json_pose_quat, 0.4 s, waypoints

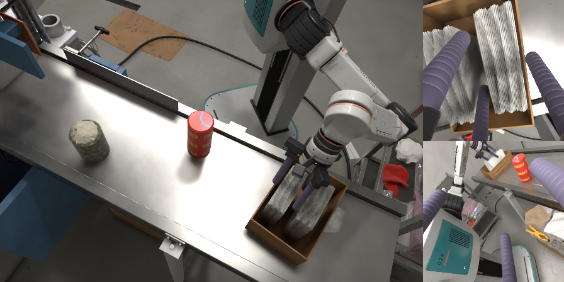R 450 -56 1309, -14 96 -24, 95 20 25, 116. L 306 673 1063, 36 26 -90, 58 -81 0, 81. Camera 635 855 1803, -21 -44 -87, -95 32 7
{"right": {"position": [0.450, -0.056, 1.309], "rotation": [0.413, -0.433, -0.657, -0.460], "gripper": 0.116}, "left": {"position": [0.306, 0.673, 1.063], "rotation": [0.069, -0.928, -0.296, -0.214], "gripper": 0.081}}

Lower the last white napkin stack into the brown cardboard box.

{"right": {"position": [0.450, -0.057, 1.308], "rotation": [0.412, -0.432, -0.657, -0.460]}, "left": {"position": [0.281, 0.644, 1.136], "rotation": [0.069, -0.928, -0.297, -0.214], "gripper": 0.116}}
